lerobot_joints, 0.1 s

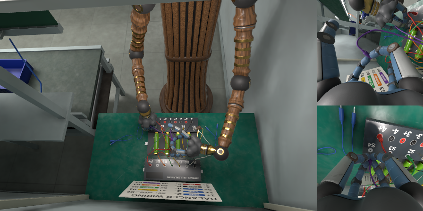R joints -68 -19 58 106 15 -86 -42, 523 -280 93, 16 3 -99, 56 82 11, 6, tips 0 -12 178, 13 0 179, 0 13 178, -12 0 178. L joints 14 34 -41 59 100 -84 -35, 678 -114 325, -26 -94 -21, -78 33 -53, 4, tips 0 12 161, 115 0 177, 0 -12 161, -116 0 177. Torso joints 623. Base. Camera 934 -63 1466, -39 -11 -92, -4 99 -10
{"right_j1.pos": -68.1, "right_j2.pos": -18.7, "right_j3.pos": 58.4, "right_j4.pos": 106.3, "right_j5.pos": 15.3, "right_j6.pos": -86.5, "right_j7.pos": -42.4, "right_grip.pos": 3, "right_thumb_x.pos": 0.0, "right_thumb_y.pos": -12.4, "right_thumb_z.pos": 178.3, "right_index_x.pos": 13.1, "right_index_y.pos": 0.0, "right_index_z.pos": 178.6, "right_middle_x.pos": 0.1, "right_middle_y.pos": 13.0, "right_middle_z.pos": 178.3, "right_ring_x.pos": -12.5, "right_ring_y.pos": -0.4, "right_ring_z.pos": 178.0, "left_j1.pos": 14.0, "left_j2.pos": 34.4, "left_j3.pos": -41.1, "left_j4.pos": 59.5, "left_j5.pos": 99.7, "left_j6.pos": -84.1, "left_j7.pos": -35.1, "left_grip.pos": 2, "left_thumb_x.pos": 0.0, "left_thumb_y.pos": 11.6, "left_thumb_z.pos": 161.4, "left_index_x.pos": 115.2, "left_index_y.pos": 0.1, "left_index_z.pos": 176.8, "left_middle_x.pos": 0.3, "left_middle_y.pos": -12.4, "left_middle_z.pos": 161.1, "left_ring_x.pos": -115.6, "left_ring_y.pos": -0.2, "left_ring_z.pos": 176.8, "t1.pos": 622.8, "forward.pos": 0.0, "left.pos": 0.0, "turn_left.pos": 0.0}

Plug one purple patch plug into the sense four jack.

{"right_j1.pos": -68.0, "right_j2.pos": -18.6, "right_j3.pos": 58.4, "right_j4.pos": 105.9, "right_j5.pos": 15.6, "right_j6.pos": -86.1, "right_j7.pos": -42.6, "right_grip.pos": 0, "right_thumb_x.pos": 0.0, "right_thumb_y.pos": 3.4, "right_thumb_z.pos": 168.4, "right_index_x.pos": -11.8, "right_index_y.pos": -0.7, "right_index_z.pos": 162.5, "right_middle_x.pos": 0.1, "right_middle_y.pos": -10.6, "right_middle_z.pos": 163.5, "right_ring_x.pos": 10.2, "right_ring_y.pos": -0.3, "right_ring_z.pos": 163.1, "left_j1.pos": 14.0, "left_j2.pos": 34.4, "left_j3.pos": -41.1, "left_j4.pos": 59.5, "left_j5.pos": 99.7, "left_j6.pos": -84.1, "left_j7.pos": -35.1, "left_grip.pos": 0, "left_thumb_x.pos": 0.0, "left_thumb_y.pos": 1.5, "left_thumb_z.pos": 153.1, "left_index_x.pos": 115.3, "left_index_y.pos": 0.1, "left_index_z.pos": 176.7, "left_middle_x.pos": 0.0, "left_middle_y.pos": 4.6, "left_middle_z.pos": 148.1, "left_ring_x.pos": -115.7, "left_ring_y.pos": -0.2, "left_ring_z.pos": 176.7, "t1.pos": 622.8, "forward.pos": 0.0, "left.pos": 0.0, "turn_left.pos": 0.0}
